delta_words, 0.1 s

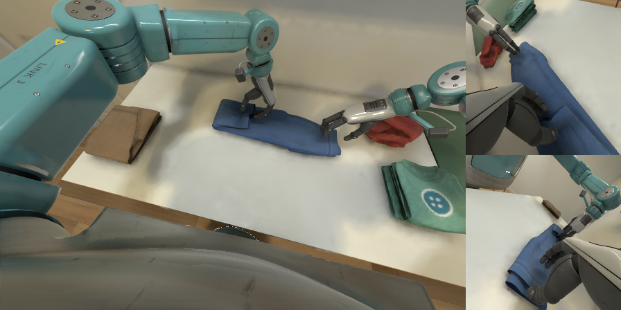R 322 396 280, -7 100 1, -97 -7 21, 52, tips 15 13 124, 21 81 125, 4 80 125. L 60 392 374, -43 90 9, -88 -44 17, 37, tips 15 -21 124, 21 -72 125, 4 -73 125. Base. Head 12 62. Camera 452, 0 88 47, 100 0 0

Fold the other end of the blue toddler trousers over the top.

R right 1 down 2 tipaway 0 open 1t500500500i500500500m500499500 L left 7 up 20 tipnear 1 ccw 3 tipright 4 close 1t500500500i500500500m500499501 B500500500
